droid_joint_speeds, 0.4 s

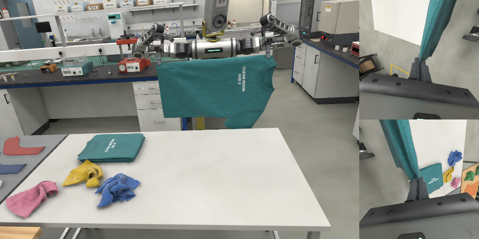R joints 129 86 -87 130 102 -102 -45, 332 -328 1224, 42 1 -91, 91 1 42, 3. L joints 129 83 -85 134 104 -102 -37, 324 306 1224, 42 1 -91, -91 -1 -42, 4. Torso joints 485. Base. Camera 1872 -7 1571, -90 -13 -42, -11 99 -8

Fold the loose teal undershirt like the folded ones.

[0.00, 0.00, 0.00, 0.00, 0.00, 0.00, 0.00, 0.99, 0.00, 0.00, 0.00, 0.00, 0.00, 0.00, 0.00, 1.00, 0.000, 0.000, 0.000, 0.000]
